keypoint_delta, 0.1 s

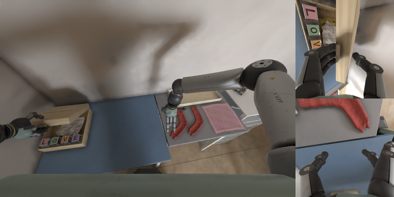R 139 704 370, -6 100 -3, 11 -3 -99, 90, tips 0 -54 145, 23 99 132, 0 53 146, -23 103 129. L -582 562 265, -9 79 60, -11 -61 79, 41, tips 0 30 145, 23 -29 146, 0 -29 146, -23 -29 146. Base. Head 0 52. Camera 1653, 0 79 61, 100 0 0

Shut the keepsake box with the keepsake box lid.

R500500500499500504500500495t500500500i500504496m500500500r500500500 L500505496500501497499496504t500500500i500500500m500500500r500500500 B500500500 E500500
